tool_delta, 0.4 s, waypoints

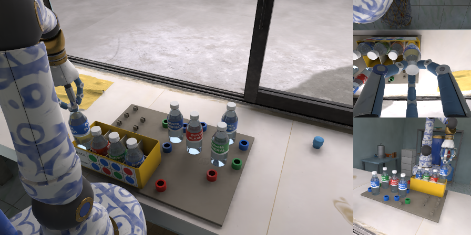R -330 485 672, 0 100 3, -57 -2 82, 24, tips 0 -19 146, 17 11 146, -19 10 147. Base. Camera 748, -2 63 78, 100 3 0

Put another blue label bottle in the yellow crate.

R501498558499500500485t500515492i481490489m522488488 B500500500
